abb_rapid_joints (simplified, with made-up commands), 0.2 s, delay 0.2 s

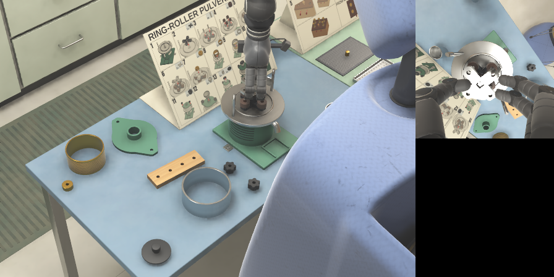R joints 97 48 -115 107 -71 -1 5, 712 -316 185, -1 0 -100, -79 61 0, 49, tips 0 -38 162, 15 35 161, -15 31 160. Torso joints 831. Base. Camera -312 582 1360, 57 -41 -71, -58 -82 1
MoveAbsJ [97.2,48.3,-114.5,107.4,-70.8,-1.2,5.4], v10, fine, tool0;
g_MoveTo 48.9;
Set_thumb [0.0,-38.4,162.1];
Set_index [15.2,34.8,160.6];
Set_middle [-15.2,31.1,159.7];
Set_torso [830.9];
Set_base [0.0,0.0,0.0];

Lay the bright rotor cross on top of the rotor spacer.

MoveAbsJ [96.6,49.2,-114.5,107.8,-69.3,-1.8,2.3], v30, fine, tool0;
g_MoveTo 34.1;
Set_thumb [0.0,-29.3,159.0];
Set_index [15.2,26.1,157.7];
Set_middle [-15.2,25.5,157.7];
